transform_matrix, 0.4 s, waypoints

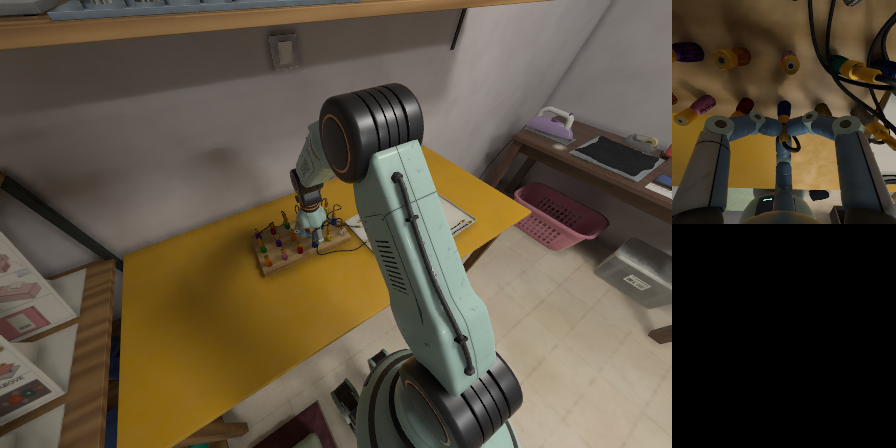R 489 -43 83, -1 1 -100, -52 -85 0, 6, tips 0 -11 132, 10 5 132, -10 5 131. Base. Head -34 49. Camera 38 166 713, 55 -37 -75, -56 -83 0
matrix: 0.852 -0.523 -0.007 0.489 -0.523 -0.852 0.007 -0.043 -0.010 -0.002 -1.000 0.083; gripper: 0.006; thumb: 0.000 -0.011 0.132; index: 0.010 0.005 0.132; middle: -0.010 0.005 0.131
base: 0.000 0.000 0.000
head: -0.594 0.852

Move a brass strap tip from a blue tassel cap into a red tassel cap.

matrix: 0.852 -0.523 -0.008 0.489 -0.523 -0.852 0.007 -0.043 -0.011 -0.002 -1.000 0.078; gripper: 0.000; thumb: 0.000 -0.008 0.130; index: 0.004 0.002 0.128; middle: -0.005 0.003 0.129
head: -0.593 0.851
